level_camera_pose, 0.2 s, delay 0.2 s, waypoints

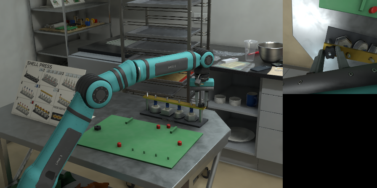R 263 692 1718, 0 100 0, -99 0 12, 29. Camera 799, -1 35 94, 100 3 0
R566673680500600500401500512029

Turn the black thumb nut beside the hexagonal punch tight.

R566673680500600500457500590001
